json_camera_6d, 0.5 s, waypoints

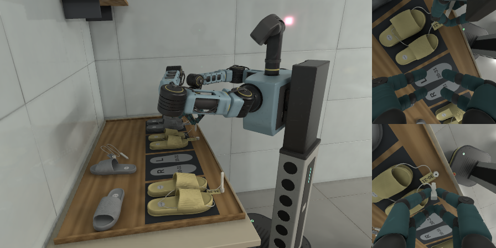R 47 -13 1323, 1 95 31, 93 11 -35, 3, tips 18 -10 130, 19 10 131, -19 5 129, -19 -5 129. L -38 -29 1201, 6 90 43, 93 11 -35, 22, tips 19 19 109, 19 -19 109, -19 -19 109, -19 19 109. Base. Camera 599, -3 -93 -37
{"right": {"position": [0.047, -0.013, 1.323], "rotation": [0.369, -0.289, 0.883, 0.929, 0.109, -0.353], "gripper": 0.003, "thumb": [0.018, -0.010, 0.130], "index": [0.019, 0.010, 0.131], "middle": [-0.019, 0.005, 0.129], "ring": [-0.019, -0.005, 0.129]}, "left": {"position": [-0.038, -0.029, 1.201], "rotation": [0.363, -0.425, 0.829, 0.930, 0.107, -0.352], "gripper": 0.022, "thumb": [0.019, 0.019, 0.109], "index": [0.019, -0.019, 0.109], "middle": [-0.019, -0.019, 0.109], "ring": [-0.019, 0.019, 0.109]}, "base": [0.000, 0.000, 0.000]}

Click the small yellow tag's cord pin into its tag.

{"right": {"position": [0.051, -0.009, 1.320], "rotation": [0.368, -0.342, 0.865, 0.930, 0.111, -0.351], "gripper": 0.000, "thumb": [0.018, 0.014, 0.117], "index": [0.019, -0.025, 0.107], "middle": [-0.019, -0.026, 0.107], "ring": [-0.019, 0.026, 0.107]}, "left": {"position": [-0.041, -0.038, 1.191], "rotation": [0.360, -0.365, 0.859, 0.932, 0.100, -0.348], "gripper": 0.022, "thumb": [0.019, 0.019, 0.109], "index": [0.019, -0.020, 0.109], "middle": [-0.019, -0.019, 0.109], "ring": [-0.019, 0.019, 0.109]}, "base": [0.000, 0.000, 0.000]}
